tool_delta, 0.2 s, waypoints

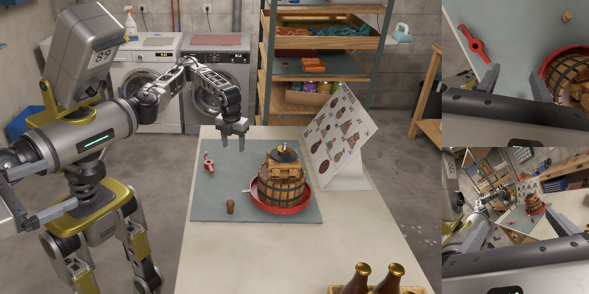R -321 423 546, 69 7 72, 68 25 -69, 110. L 44 683 1105, 7 99 11, 87 -1 -49, 57. Base. Camera 836, 0 53 85, 100 0 0

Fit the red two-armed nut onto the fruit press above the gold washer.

R500500500 L501458528504495469500 B500500500
